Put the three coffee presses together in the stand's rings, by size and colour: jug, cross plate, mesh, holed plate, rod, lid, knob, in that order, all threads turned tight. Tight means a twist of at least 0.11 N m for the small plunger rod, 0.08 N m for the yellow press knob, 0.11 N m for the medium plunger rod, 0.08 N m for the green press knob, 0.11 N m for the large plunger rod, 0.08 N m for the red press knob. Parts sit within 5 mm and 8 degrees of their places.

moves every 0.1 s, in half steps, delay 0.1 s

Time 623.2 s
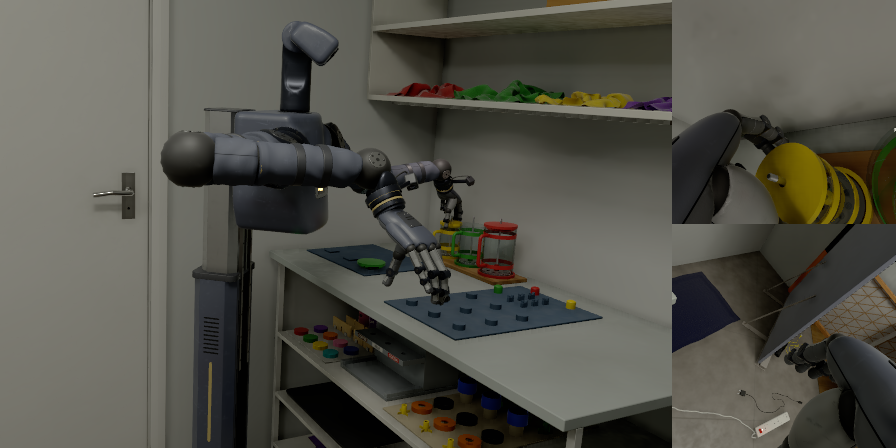C511 R539583542500600500575500433096t515488623i521606624m504606625r487607622l472604602e443532533 L606610854499600502447501415076t515499624i524408625m506408625r490457556l478458551e523567792

Lt500513499i500490500m500487500r500501502l500500503
Lr500502506l501502505
Li500495500r500501504l500501503
Li500497499r500503504l501503504
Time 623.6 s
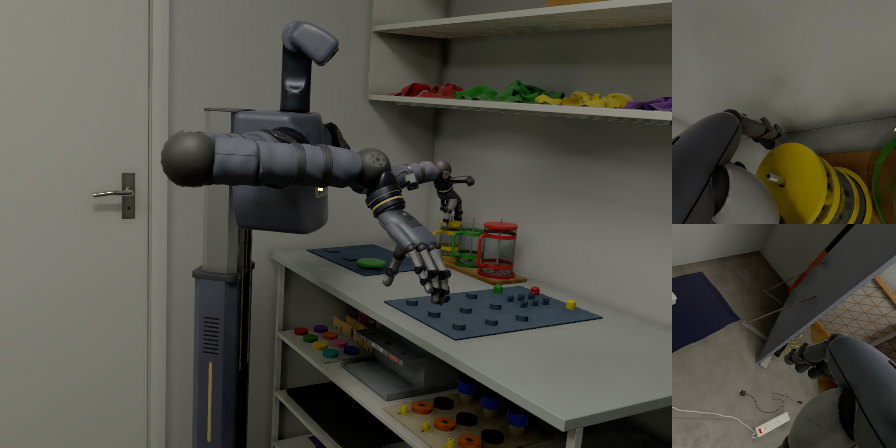C511 R539583542500600500575500433096t515488623i521606624m504606625r487607622l472604602e443532533 L606609854499600502447501415096t515511623i524397625m506395625r490459560l478460555e523567792

Lr500502504l501501503
hold
hold
Lr500499501l500500501
Lr500499501l500500501
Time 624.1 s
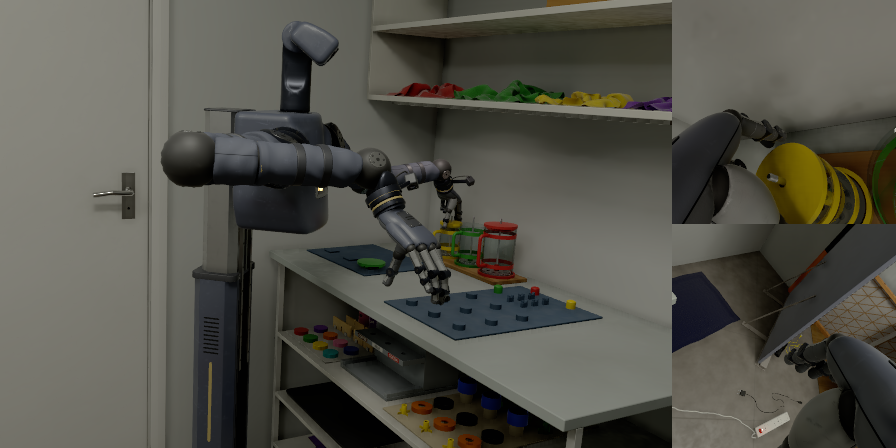C511 R539583542500600500575500433096t515488623i521606624m504606625r487607622l472604602e443532533 L606609854499600502447501415096t516512623i524397625m506394625r490460565l479461559e523567792

Lr500499501
hold
Lr500500501
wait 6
L498490500
L498468500
L490450492500502500500
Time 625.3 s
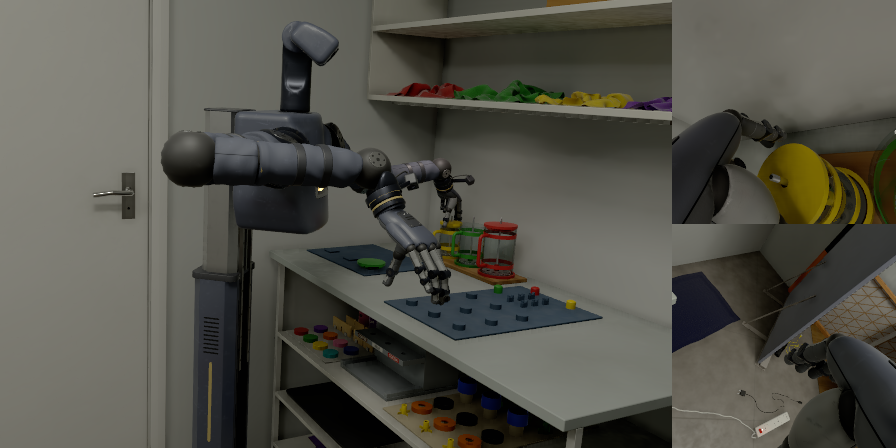C511 R539583542500600500575500433096t515488623i521606624m504606625r487607622l472604602e443532533 L606608854499600502447501415096t516512623i524396625m506394625r490460566l479461559e523567792

L467446475500508500500e456512513
L446450462500512500500e437530511
L426472450498514500500e422550502
L412494441498518500500
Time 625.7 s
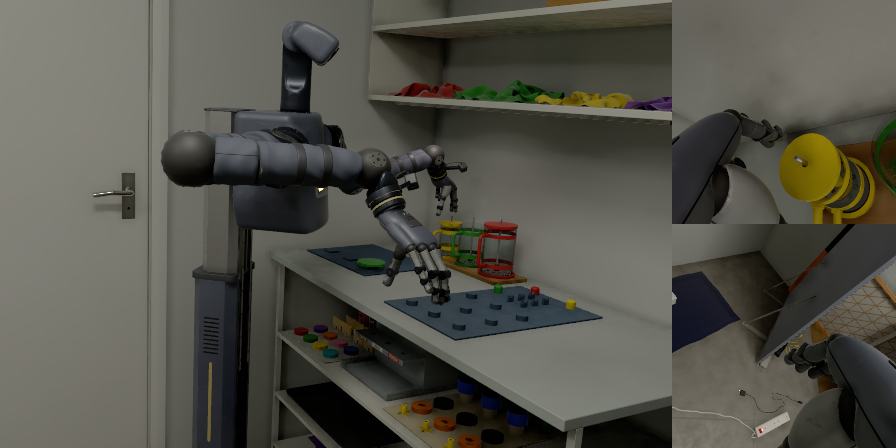C511 R539583542500600500575500433096t515488623i521606624m504606625r487607622l472604602e443531533 L598597848500600503442502419096t515512623i524396625m506394625r490460566l479461559e515569795

L403518437498520500500
L398532436498520500500
L400546435496520501500
L403552437497520503500
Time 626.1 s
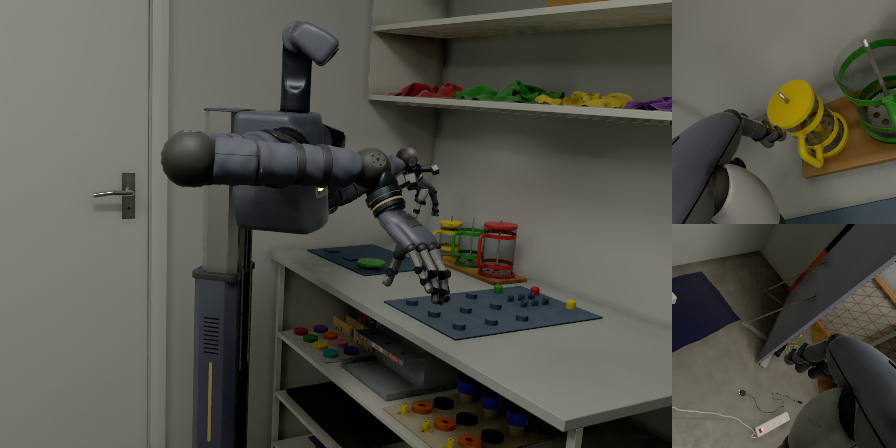C511 R539583542500600500575500433096t515488623i521606624m504606625r487607622l472604602e443532533 L577601834501600502431502428096t515512623i524396625m506394625r490460566l479461559e495585789

L405556436499520502500
L405558436498520500500
L405558436496520501500
L407556436496520501500
